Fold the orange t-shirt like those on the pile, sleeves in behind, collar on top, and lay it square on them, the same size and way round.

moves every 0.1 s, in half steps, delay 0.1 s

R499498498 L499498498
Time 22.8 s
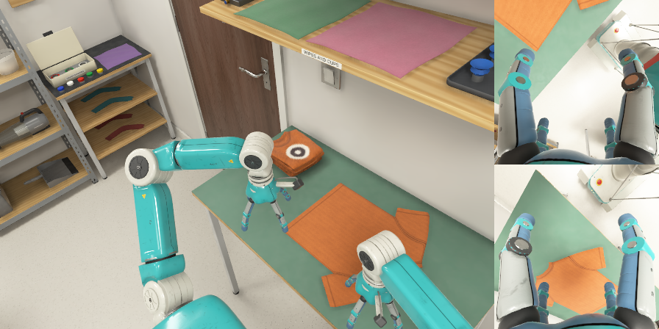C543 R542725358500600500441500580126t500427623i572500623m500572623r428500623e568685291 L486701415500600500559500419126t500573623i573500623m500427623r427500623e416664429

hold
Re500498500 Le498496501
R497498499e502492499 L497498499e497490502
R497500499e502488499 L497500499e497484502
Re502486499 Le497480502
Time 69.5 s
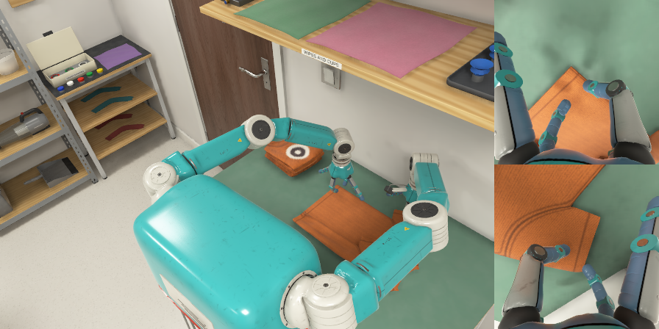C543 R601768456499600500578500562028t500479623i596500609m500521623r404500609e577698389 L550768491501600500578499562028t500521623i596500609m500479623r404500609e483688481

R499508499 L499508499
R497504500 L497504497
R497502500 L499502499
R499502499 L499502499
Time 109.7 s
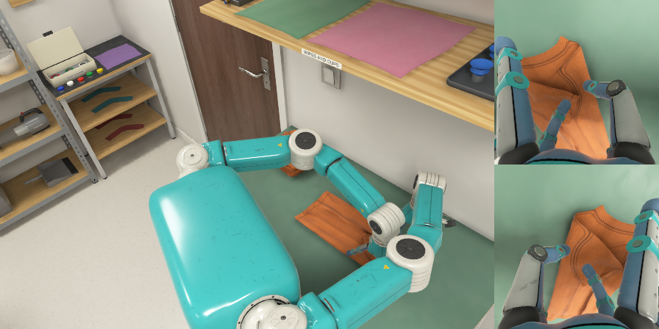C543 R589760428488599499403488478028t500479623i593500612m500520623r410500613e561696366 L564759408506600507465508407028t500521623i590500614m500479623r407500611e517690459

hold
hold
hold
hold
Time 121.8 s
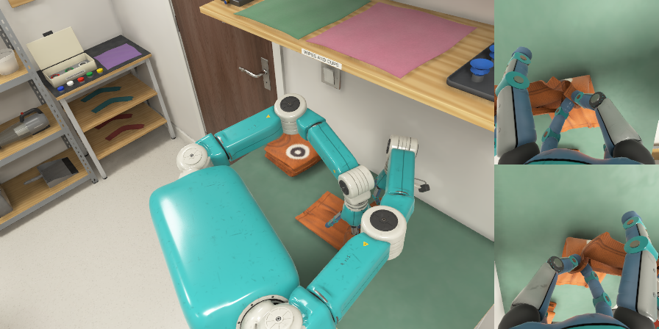C543 R574741446489599499403489479000t500499622i576500622m500512622r425500622e550688381 L549741423506600503465505407000t500500621i576500622m500488622r417500619e510676484

R499496493e506490492 L499496493 B500500513
R500496489501502498500e515494487 L500496491500502500500 B500501515
R507496485500504500500e514498482 L502496490500504500500 B500501517
R508498482500506500500e518500475 L504498486500506500500 B500502519
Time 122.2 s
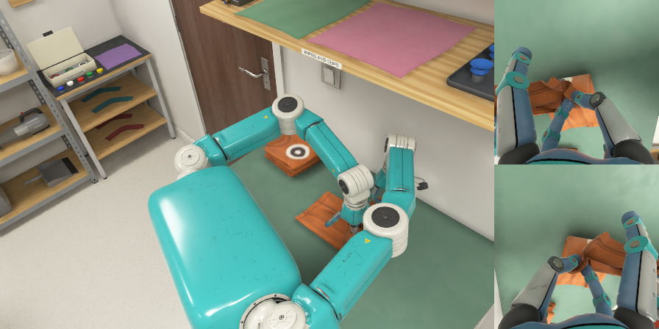C543 R573741448490599499403490477000t500499622i576500622m500512622r425500622e553687381 L548741424506600503467505406000t500500621i576500622m500488622r417500619e507677484

R508496477500506500500 L503498484500506500500 B500503520
R511494474500506500500 L505496480501506498500 B500504521
R511500470500508500500 L505500478500508500500 B500505521
R513498471500508500500 L509496478500508500500 B500505523
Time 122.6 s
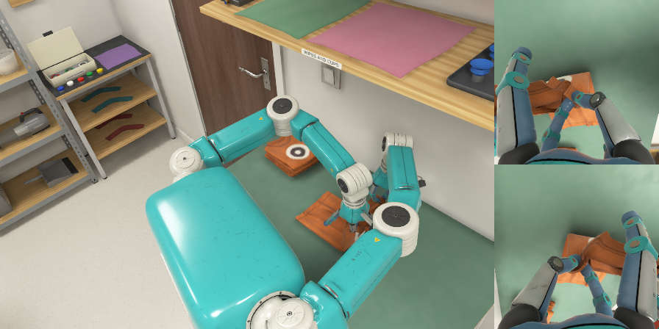C543 R572741450490599498403490476000t500499622i576500622m500512622r425500622e559686381 L547741426506600504468506405000t500500621i576500622m500488622r417500619e503677483

R515498469500508500500 L508496477500508500500 B500506523
R515498467500508500500 L508498474501508498500 B500507523
R516496465500508500500 L507498474501508498500 B499508523
R517496466500508500500 L507496474500510500500 B499510522
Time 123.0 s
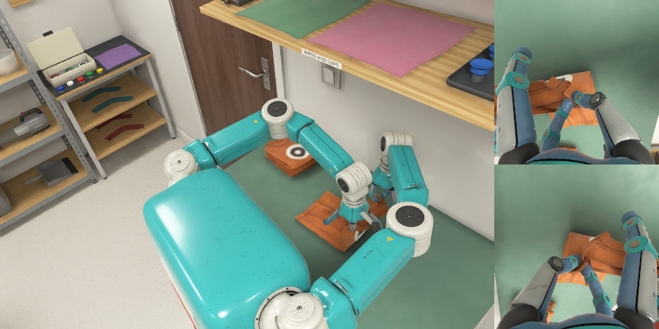C543 R572741451490599498404490475000t500499622i576500622m500512622r425500622e566686380 L547741426507600504469506405000t500499621i576500622m500488622r417500619e499677480

R515496467500510500500 L507496474500510500500 B499510523
R513498470500510500500 L508498477500508500500 B499512521
R515498469500508500500 L509498477500508500500 B499512521
R512496469500508500500e519496470 L506496475500508500500 B499513519
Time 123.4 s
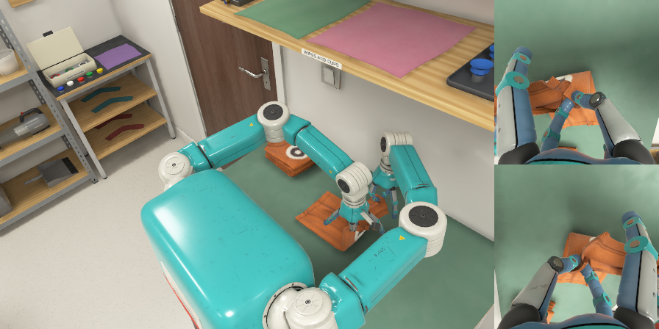C543 R572741451490599498404490475000t500499622i576500622m500512622r425500622e571686380 L547741427506600504469506405000t500499621i576500622m500488622r417500619e497678479

R513496470499508502500e517492470 L505496476500508500500 B499514517
R512496471500506500500 L504496478500508500500 B499515516
R510498475500506500500 L505498484501506498500 B499516513
R508498478500506500500 L503498484500504500500 B499517511
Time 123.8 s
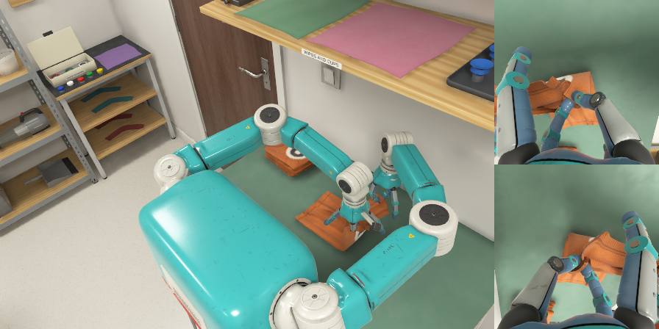C543 R573741450490599498404490476000t500499622i576500622m500512622r425500622e577685378 L548741426506600504468506406000t500499621i576500622m500488622r417500619e494678475

R507496482500504500500 L504496485500504500500 B499517509
R506496487500504500500 L502496488500504500500 B500518506
R503498487 L501498490
R503498490500504500500 L501498493498502499500
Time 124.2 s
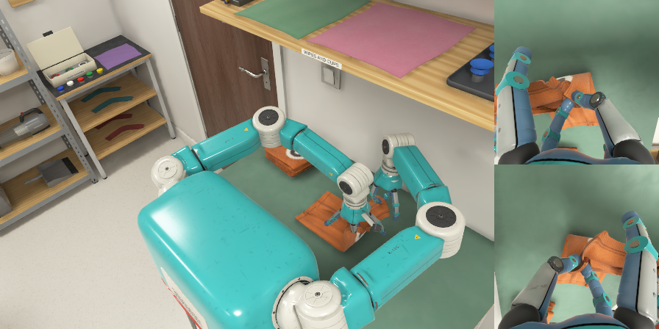C543 R573740449490599498403490477000t500499622i576500622m500512622r425500622e579685377 L548741425506600504467506406000t500499621i576500622m500488622r417500619e493678474

R503496490 L502498491500504500500
R502496491
R501498496 L500498497
hold
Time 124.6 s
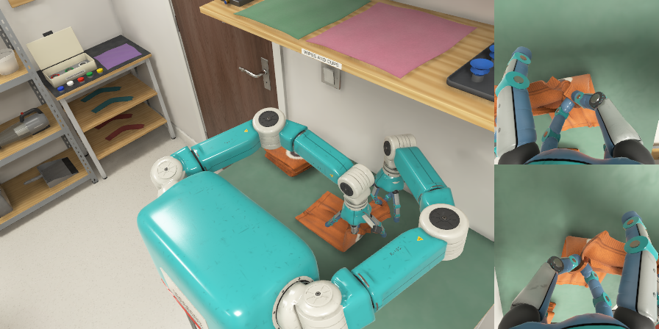C543 R574741447490599498403490478000t500499622i576500622m500512622r425500622e580685376 L548741424506600504465505406000t500499621i576500622m500488622r417500619e494678473

hold
B500500500
hold
hold
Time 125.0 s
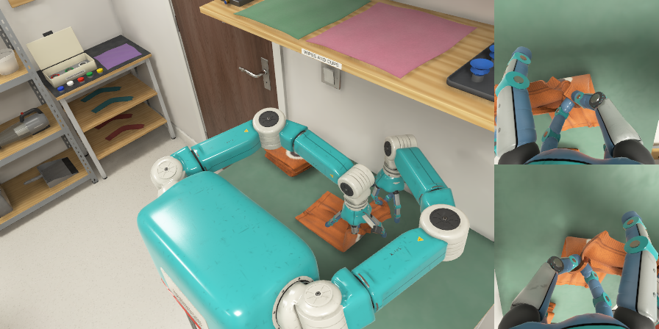C543 R574741447490599498403490478000t500499622i576500622m500512622r425500622e580685376 L548741424506600504465505406000t500499621i576500622m500488622r417500619e494678472

hold
hold
hold
hold
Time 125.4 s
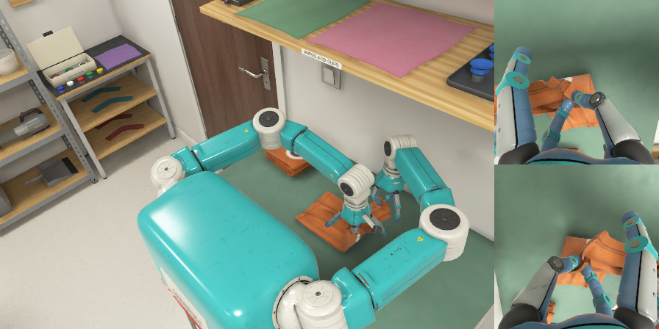C543 R574741447490599498403490478000t500499622i576500622m500512622r425500622e580685376 L548741424506600504465506406000t500499621i576500622m500488622r417500619e494678473

R495492503 L493492502498500499500
R489488507498502499500 L488488508497502497500
R484486513496502499500 L486486514497502497500
R481488516494500498500 L481486516497500497500
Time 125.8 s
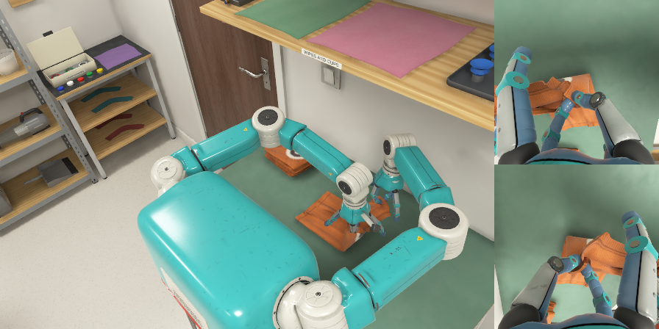C543 R573739448490599498403490479000t500499622i576500622m500512622r425500622e579685378 L547739425507600502465505407000t500499621i576500622m500488622r417500619e492677476

R482486519495500496500 L480486517497500497500
R479484522 L479486522495500496500
R479484522497500497500 L478486523494500498500
R478486523495500496500 L478486523494500498500
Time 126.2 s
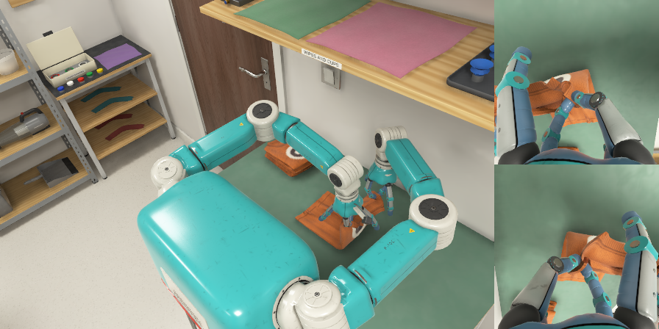C543 R569737453492600495403491479000t500499622i576500622m500512622r425500622e575683384 L543737430510600499465503406000t500499621i576500622m500488622r417500619e488676484

R475488526495500496500 L475488523497500497500
R475488526495500496500 L474488525497500497500
R475490526495500496500 L475492526495500496500
R476496525495500496500 L476496525494500498500
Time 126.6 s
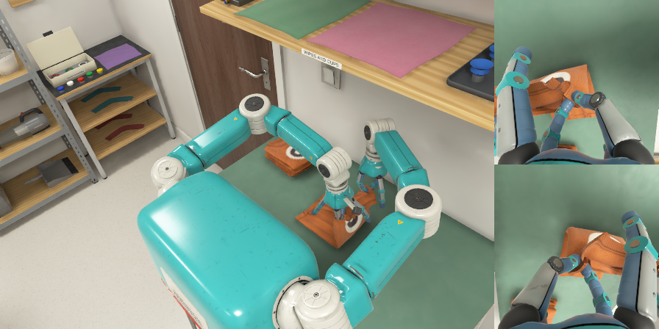C543 R564735458495599491402493480000t500499622i576500622m500512622r425500622e568682392 L538735435512599496465501406000t500499621i576500622m500488622r417500619e482676491

R476500525495500496500 L476500525494500498500
R478500523497500495500 L476500522495500496500
R478500523497500495500 L478502520495500496500
R479502522495500496500 L479502519497500497500
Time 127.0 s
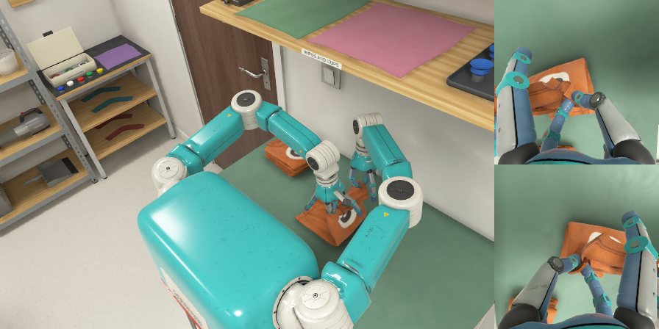C543 R559735464498599488402495480000t500499622i576500622m500512622r425500622e561682399 L533735440515599493465498406000t500499621i576500622m500488622r417500619e476677498

R482502519 L482502519497500497500
R484502515497500497500 L483502517497500497500
R486502514 L486502514496500499500
R488502511497500497500 L488502511
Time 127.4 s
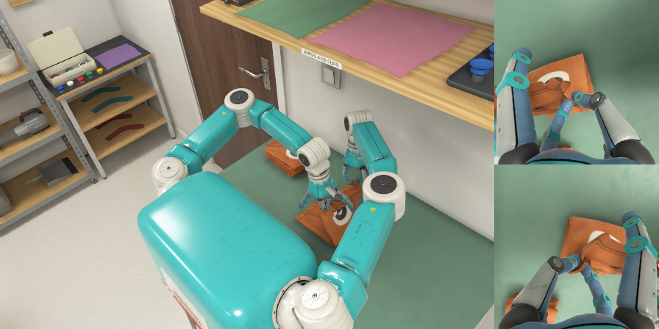C543 R556736467499599485402496480000t500499622i576500622m500512622r425500622e555683403 L530736444517598490465497406000t500499621i576500622m500488622r417500619e472678502

R493500505 L493500505498500499500
hold
L498498499
hold
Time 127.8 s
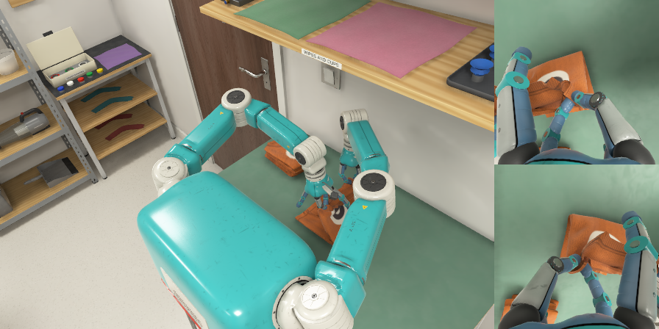C543 R555737469500599483402497480000t500499622i576500622m500512622r425500622e551684405 L529737446517598489465495406000t500499621i576500622m500488622r417500619e470679504

hold
R500498497 L500498497 B500500501
B500500503
R503496497500502500500 L501496496500502500500 B500500506
R504496495 L501496496 B500500509
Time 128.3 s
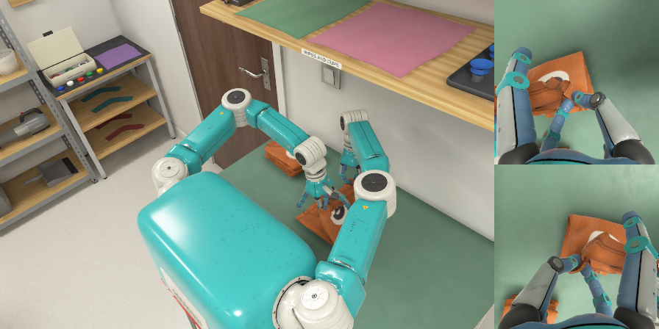C543 R555737469500599483402497480000t500499622i576500622m500512622r425500622e552684405 L529737446517598489465495406000t500499621i576500622m500488622r417500619e470679504

R502496491 L500496494 B500500511
R504498490500502500500 L502496494500502500500 B500501513
R508498488500504500500 L505498491500504500500 B500501516
R511496485500506500500 L507498490500504500500 B500502517
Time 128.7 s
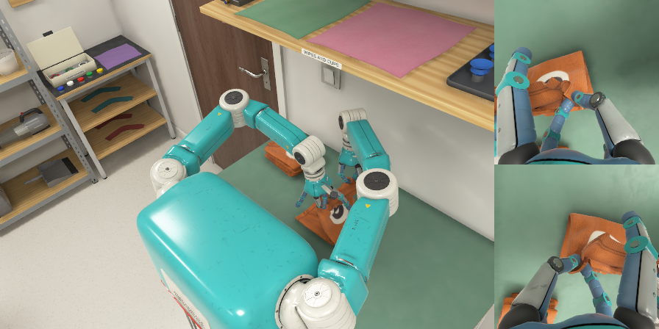C543 R553737470500599483402496478000t500499622i576500622m500512622r425500622e554684407 L528737447517598489466495406000t500499621i576500622m500488622r417500619e467679503

R513496482500506500500e522492485 L509498487501506499500 B500503518
R516496480500506500500 L512496484501506499500 B500503519
R517496477500506500500 L513496484500506500500 B500504520
R518498476500508500500 L511498483500508500500 B500505522
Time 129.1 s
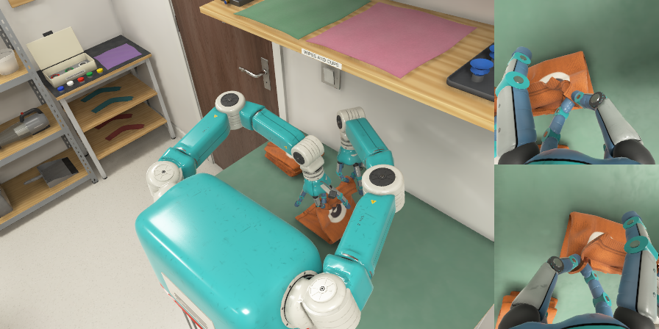C543 R553737471500599483403497477000t500499622i576500622m500512622r425500622e559683408 L528737447518598490468496405000t500499621i576500622m500488622r417500619e464679501

R520498475500508500500 L513498482500508500500 B500506523
R521498475500508500500 L513498482500508500500 B500507523
R523498471500508500500 L515496481500510500500 B500508524
R523496472500510500500 L516496478500510500500 B500509524
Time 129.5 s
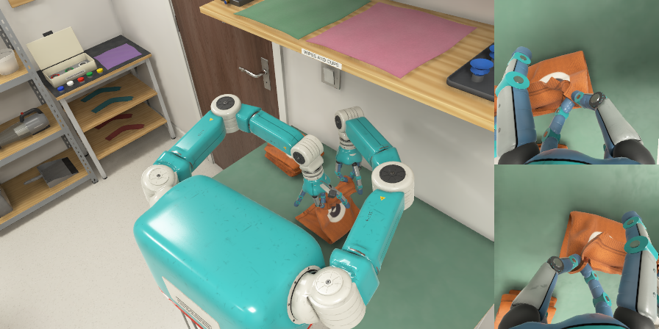C543 R552737472501599484403497477000t500499622i576500622m500512622r425500622e565683409 L527737448517598490468496405000t500499621i576500622m500488622r417500619e461680497

R522496471500510500500 L516498479500508500500 B500510525
R523496471500508500500 L515498480500508500500 B501511525
R522496470500508500500 L515496480502510499500 B501512525
R524498472500510500500e531492474 L516498481500510497500 B501513522
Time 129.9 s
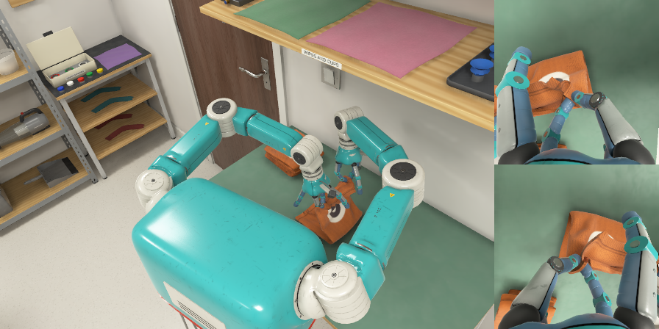C543 R551737472501599484403497476000t500499622i576500622m500512622r425500622e570682411 L527737448517598490469495405000t500499621i576500622m500488622r417500619e458680494

R525498470500510500500 L516498478500510500500 B502514523
R521496471500508500500 L514496478500508500500 B503515522
R521498474498508501500 L514498481500508500500 B503516520
R521498474500508500500 L514498481500508500500 B503517518
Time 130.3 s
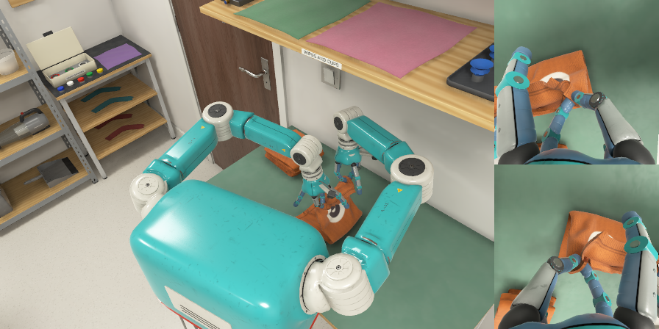C543 R552737472501599484403497476000t500499622i576500622m500512622r425500622e576681412 L527737447518598490468496405000t500499621i576500622m500488622r417500619e455680490

R519496474500508500500 L513496480500508500500 B503517518
R516496476500508500500 L510496482500506500500 B503518515
R515496479500506500500 L511496487500506500500 B504519514
R514496480500506500500 L509498488500506500500 B504519512
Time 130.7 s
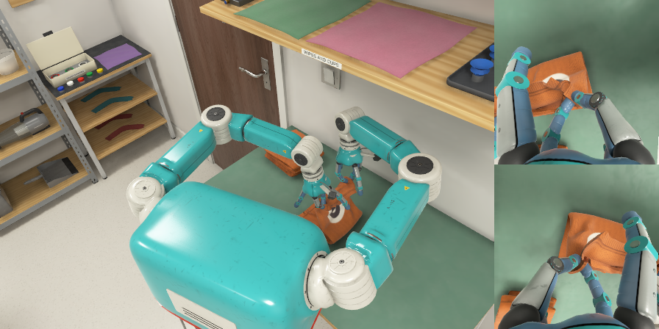C543 R552737470500599484403497477000t500499622i576500622m500512622r425500622e581681413 L527737447517598489468495405000t500499621i576500622m500488622r417500619e454681487

R513498483500506500500 L509498488499506498500 B503520506
R513498482500506500500 L508496486502506499500 B503521505
R508496486 L505496488
R503496494 L502498495500502500500 B504521502
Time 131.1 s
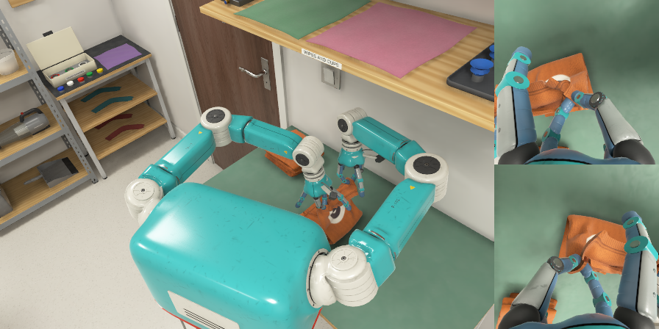C543 R553737469500599484402497479000t500499622i576500622m500512622r425500622e583681412 L528737446517598490466496406000t500499621i576500622m500488622r417500619e455681485

R503496494500502500500 L503498496
R505498493 L503498496
R503498494500502500500 L502496495500502500500
R503498496
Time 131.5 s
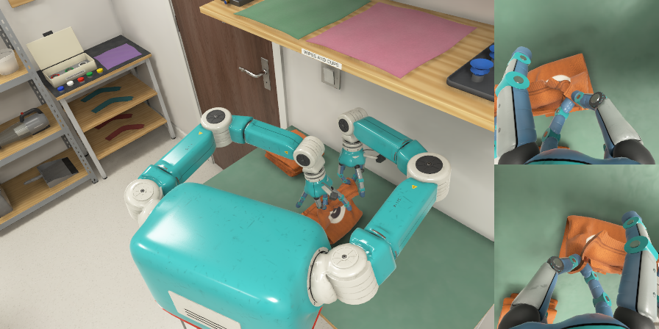C543 R554737469500599484402497480000t500499622i576500622m500512622r425500622e584681412 L528737445517598489466496406000t500499621i576500622m500488622r417500619e455681484

hold
L501498497
R498496496
hold
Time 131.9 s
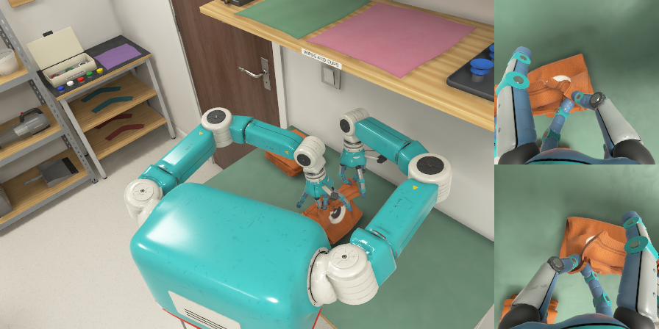C543 R554737468500599484402496480000t500499622i576500622m500512622r425500622e585681411 L529737445517598489465495407000t500499621i576500622m500488622r417500619e455681484

hold
R499498498 B500500500
R501500497499500498500 L499500498499500498500
R499502494496500497500 L498502496496500497500
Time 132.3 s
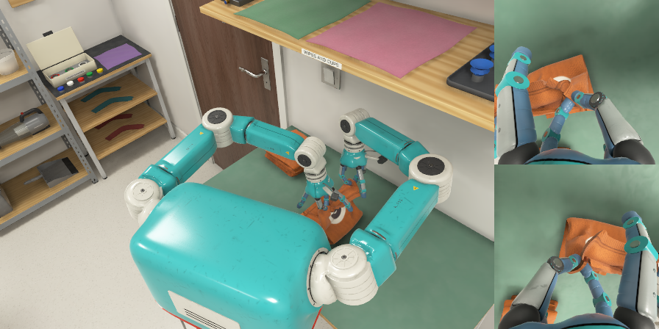C543 R554737468500599484402496480000t500499622i576500622m500512622r425500622e584681410 L528737445517598489465495407000t500499621i576500622m500488622r417500619e455681484

R504506495495500496500 L502506499494500497500
R507512496495500496500 L503508501493500495500
R506510490495500496500 L501506497493500495500
R505510488493500495500 L499506494492500493500
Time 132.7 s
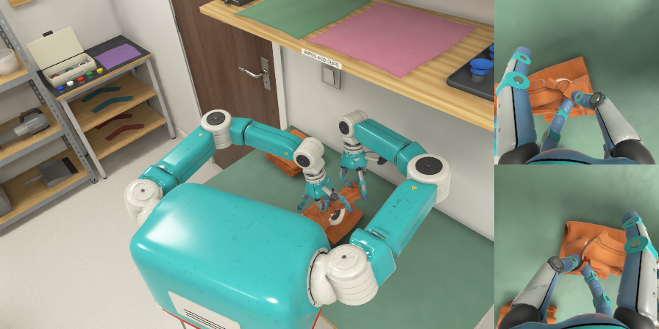C543 R555739467503598480402499480000t500499622i576500622m500512622r425500622e584682412 L529739445520597484464492407000t500499621i576500622m500488622r417500619e453684486

R506512490493500495500 L500510496492500493500
R507514492493500495500 L501512497492500493500
R507512492493500495500 L503510496492500493500
R507510492492500493500 L503508496492500493500
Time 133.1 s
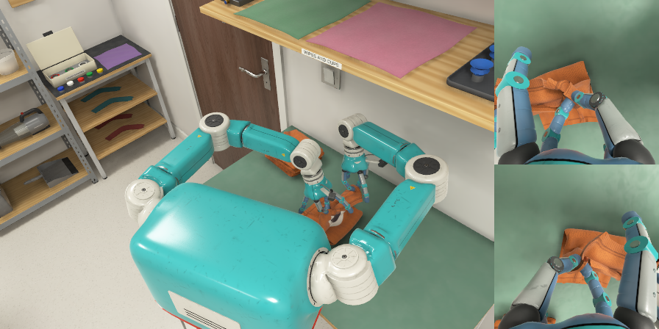C543 R557743465506597475402501480000t500499622i576500622m500512622r425500622e583684413 L530742444525594478464488407000t500499621i576500622m500488622r417500619e451688488

R507510492494500494500 L501508497492500493500
R505510493495500496500 L501508497493500495500
R505508493495500496500 L501506497494500497500
R503504494496500497500 L501504497496500497500
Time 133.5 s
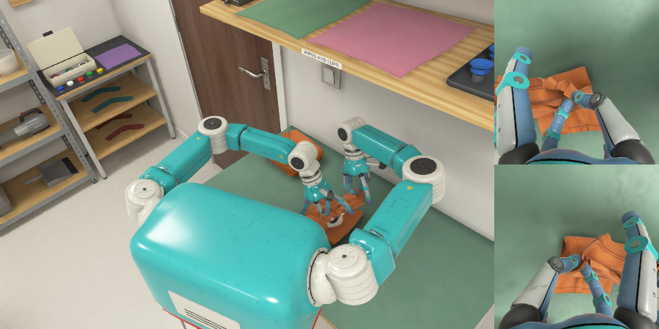C543 R559745464510595470402504480000t500499622i576500622m500512622r425500622e582685414 L530744444529592473464484408000t500499621i576500622m500488622r417500619e449692489

L499500498
R499498498499500498500 L498498496499500498500
R499498498
hold
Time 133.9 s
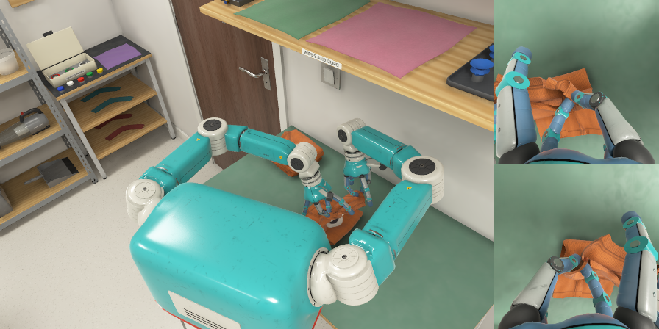C543 R559746463511594469402505480000t500499622i576500622m500512622r425500622e582685414 L530744444530591472463484408000t500499621i576500622m500488622r417500619e449693489

hold
R496496502 L496498502
R490496508497500499500 L492498507497500499500
R486498512 L488498511496500497500
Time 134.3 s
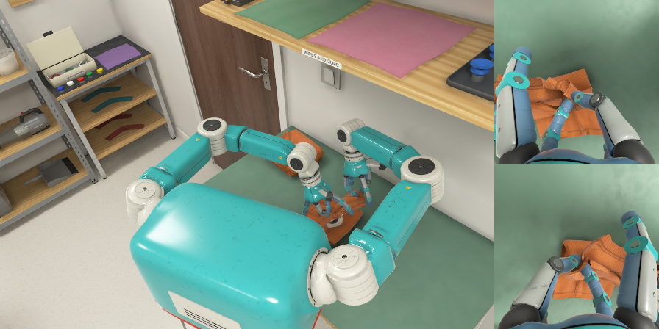C543 R559746464511594469402505480000t500499622i576500622m500512622r425500622e581685415 L530744444530591471463483408000t500499621i576500622m500488622r417500619e448693490

R483498514496500497500 L486500512495500496500
R483498514 L484500513494500497500
R480498518496500497500 L484502516493500495500
R481500519495500496500 L484502516493500495500
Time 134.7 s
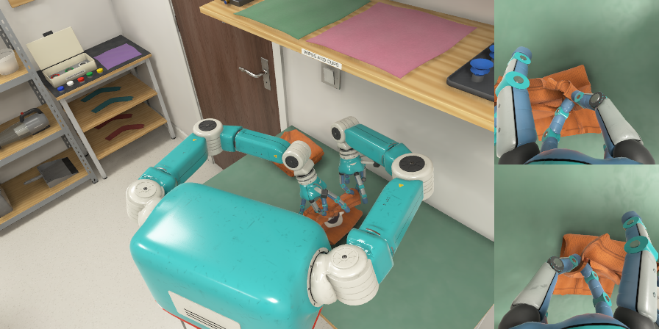C543 R556746467512593467402506480000t500499622i576500622m500512622r425500622e577686418 L528745447532589468463481409000t500499621i576500622m500488622r417500619e444695492

R479502520495500496500 L482504517493500495500
R479502520495500496500 L482504517493500495500
R479500520495500496500 L482506517493500495500
R477502521495500496500 L484508516493500495500
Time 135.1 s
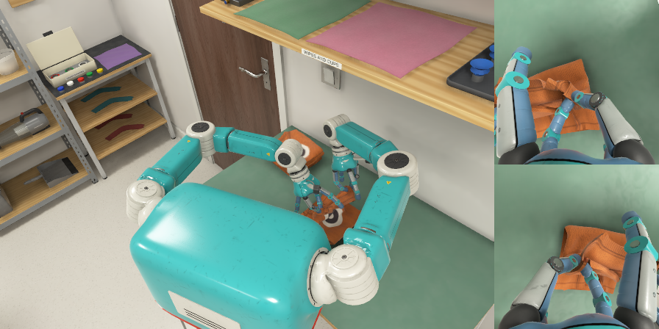C543 R551747472515591462402508480000t500499622i576500622m500512622r425500622e567688425 L524746451536586463462477410000t500499621i576500622m500488622r417500619e435700495

R479504520497500495500 L484510516493500495500
R480508518498498496500 L484512516493500495500
R482510517498500496500 L483512514494500494500
R482514517496500497500 L484514513495500496500
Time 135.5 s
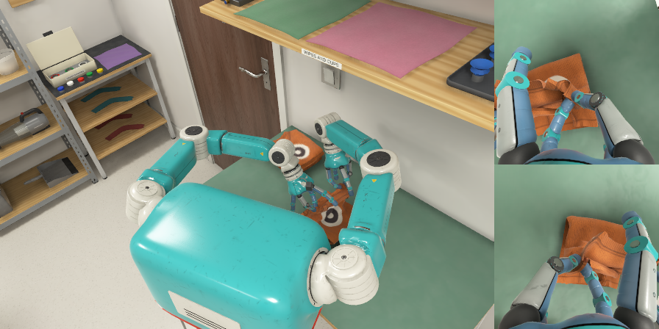C543 R547749476518590460403510479000t500499622i576500622m500512622r425500622e558690430 L520749455539582458461474412000t500499621i576500622m500488622r417500619e429704497

R482516517 L486516512495500496500
R485518515498500496500 L488518511494500497500
R487518514498500496500 L490516510494500497500
R488516511 L491514509495500496500
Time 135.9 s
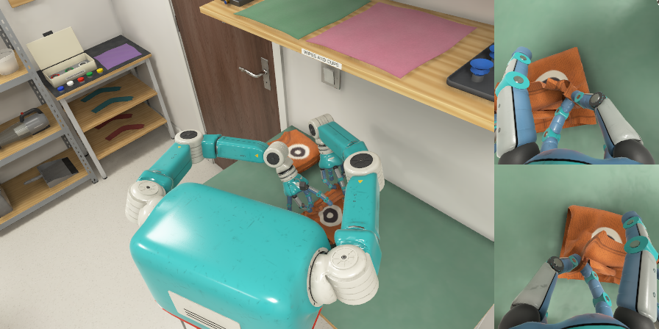C543 R544753480519589458403511479000t500499622i576500622m500512622r425500622e548694433 L518753458542579455460471413000t500499621i576500622m500488622r417500619e424709497

R489514508499500498500 L492514507496500497500
R492512507499500498500 L493512504496500497500
R494510506499500498500 L493508504
hold
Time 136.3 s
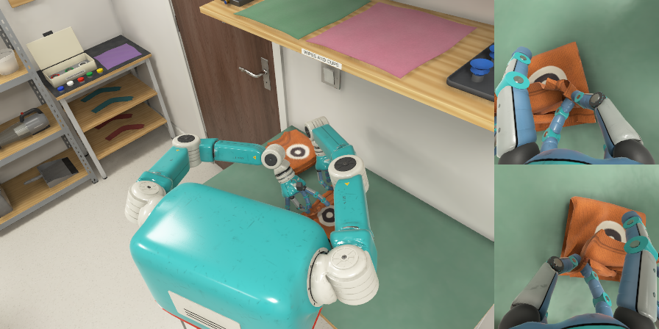C543 R542757482520588457403512479000t500499622i576500622m500512622r425500622e539698434 L516757459543577452460469414000t500499621i576500622m500488622r417500619e421712497

hold
hold
L499498498
Rt500526476i501500500m500463468r499500499 Lt500477478i501500499m500536468r497500498
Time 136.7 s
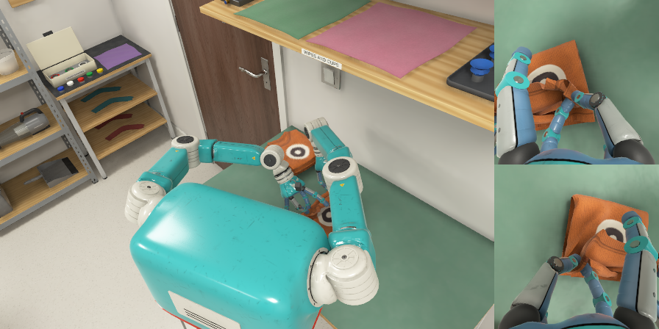C543 R542757482520588456403512479000t500499622i576500622m500512622r425500622e539698434 L516757459543577453460470414000t500499621i576500622m500488622r417500619e421712497

R497498499501500502500t500511489i508500496m500477484r491500495 Lt500491490i509500495m500523484r496500498
Rt500489499i516500490m500499498r484500491 L499498498503500501500t500513500i514500492m500501498r491500494
R499498498504500503500t500480501i515500490m500510502r481500488 Lt500521502i516500490m500490501r488500490
R500496500t500479501i513500491m500513502 L497496499503500501500t500522502i513500491m500488502
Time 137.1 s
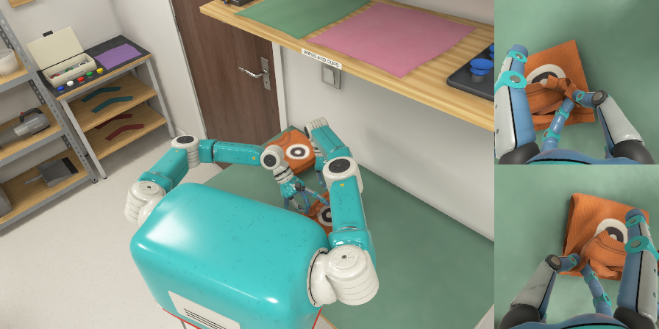C543 R541757482519588457403511479003t500494621i585500617m500510620r414500616e540697434 L516757460543577453460470413002t500505620i585500617m500490620r413500616e421711497

R500496500504500503500m500513503 Lt500516502i509500493m500488503
R496498500504500503500t500495500i505500496m500506501 L496498502504500503500t500505501m500495502r496500497
R497498499505500504500m500501501 L496498502505500504500
R498498501505500504500r499500499 L496498502505500504500t500498500
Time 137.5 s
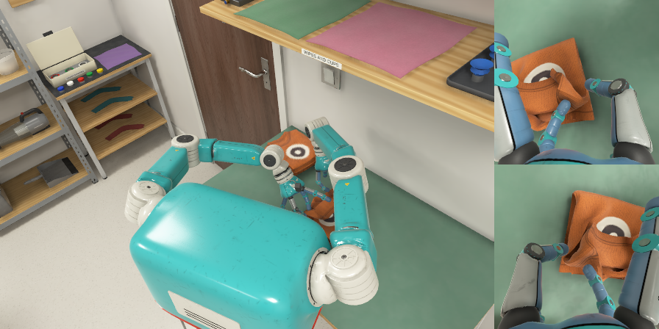C543 R541757483518590460403510479033t500477623i595500610m500522623r405500609e544697433 L515757460542579455460472413032t500524623i595500609m500478623r404500608e422710497

R497498504507500505500t500501500m500499500 L494498501507500505500
R493498504508500507500 L493498504510500506500
R494498506508500507500 L492498507510500506500
R492498507510500506500 L490498508508500507500
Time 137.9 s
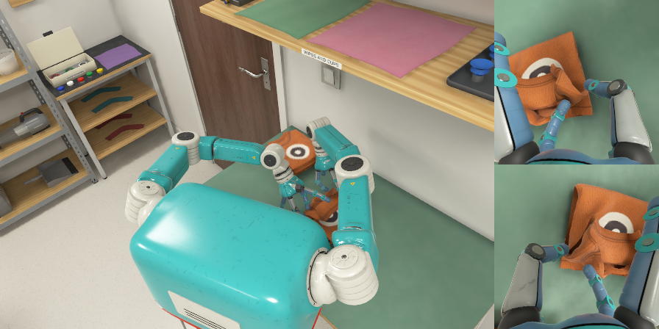C543 R540758484514592464402506479031t500478623i596500609m500522623r404500609e548696433 L514757461539583460461475411031t500522623i596500609m500478624r403500608e423707498

R491498509510500506500 L489500508509500509500
R491498512508500507500e502492499 L490500510511500508500
R489500513508500507500 L488500511510500506500
R487498514510500506500 L484500513510500506500
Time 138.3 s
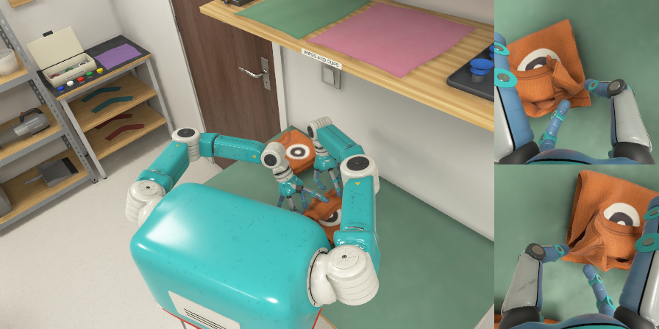C543 R539758487509595471402503480030t500478623i596500609m500521623r404500609e549695432 L512758464534587466463479410031t500522623i596500609m500478624r404500608e423704498

R487498514510500506500 L484500513508500507500
R489498513508500507500 L484500513508500507500
R485500515508500507500 L484500516508500507500
R487500514507500505500 L486500512507500505500
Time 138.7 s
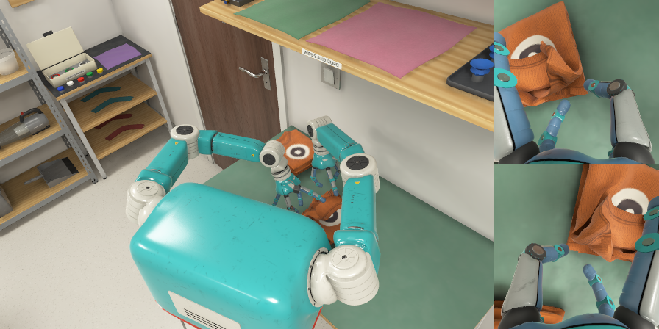C543 R536758490505597477402500480030t500478623i596500609m500521623r404500609e549695432 L508759467530591471463483408031t500522623i596500609m500478624r404500608e422702499

L492498507
L498498501503500501500
hold
hold
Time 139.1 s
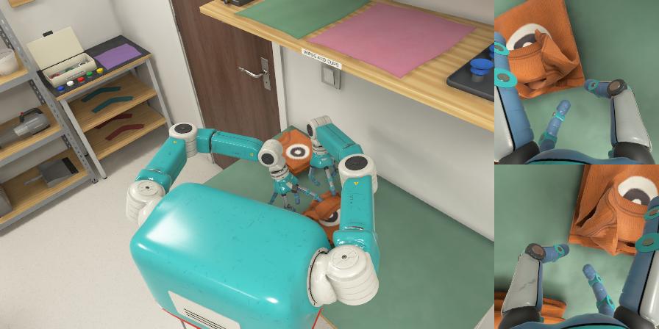C543 R535759492503598479402499480030t500478623i596500609m500521623r404500609e548695433 L507759469528592474464485408031t500522623i596500609m500478624r404500608e422701499

R499490498502502499500t500492501m500509500 L490492499504500503500
R498484496504506500500t500484501m500517500 L484488500506500506500
R498478496506508499500t500476500m500524500 L478484501508500507500
R498476496506508499500t500474500m500527500 L474482503511500508500
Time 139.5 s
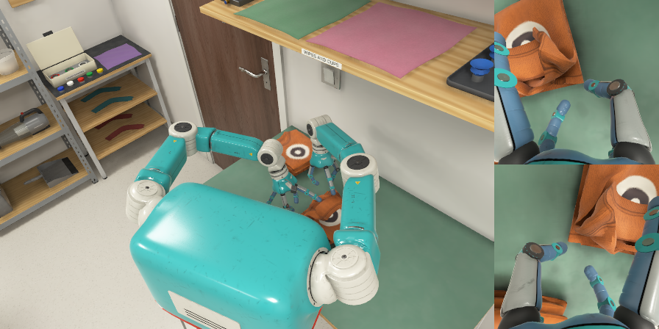C543 R534757491503598481402499483050t500468624i596500609m500531623r404500609e552693432 L505757469526594477464487407031t500522623i596500609m500478624r404500608e421698500

R497474495506508499500 L468480504512500509500
R499472494507508501500 L465480503512500509500
R499470494509510500500 L463480504515502510500
R498468492509512500500 L460482506516502512500
